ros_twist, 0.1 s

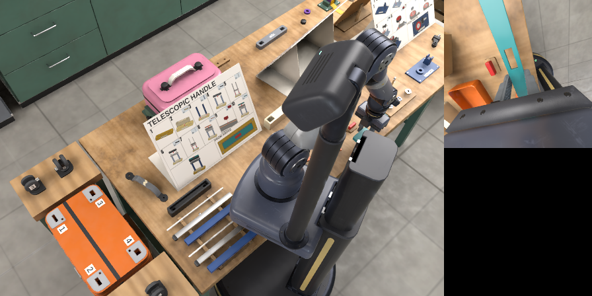R -126 -396 886, 0 0 -100, -94 34 0, 29. Base. Camera -105 671 2189, 27 -48 -84, -87 -49 0

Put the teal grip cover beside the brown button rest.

twist: {linear: {x: 0.014, y: -0.003, z: -0.005}, angular: {x: 0.00, y: 0.00, z: 0.00}}
gripper: {position: 0.000}
cmd_vel: {linear: {x: 0.000, y: 0.000}, angular: {z: 0.00}}
